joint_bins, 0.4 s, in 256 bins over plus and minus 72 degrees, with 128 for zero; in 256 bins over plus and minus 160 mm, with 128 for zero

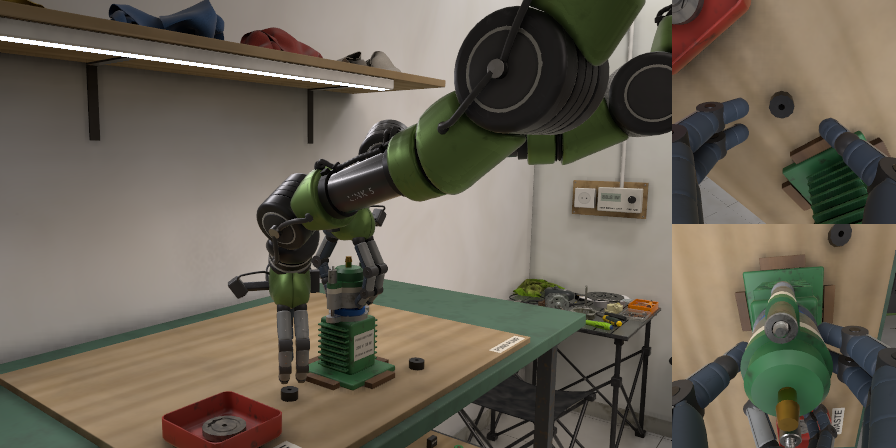R joints -25 26 59 -20 -49 -148, 642 4 142, 0 -1 -100, -100 -3 0, 49, tips 0 -33 145, 12 33 146, -12 33 147. L joints -5 25 48 32 -42 127, 640 133 64, 0 0 -100, 77 -64 0, 57, tips 0 38 145, 12 -36 146, -12 -36 146. Torso joints 834. Base. Camera 60 715 366, 64 -76 -12, -76 -65 0

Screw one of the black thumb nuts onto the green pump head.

128 128 127 128 129 128 68 128 128 128 128 128 128 128 128 128 128 128 127 128 129 127 111 128 126 128 128 130 128 128 130 128 128 128 128 128
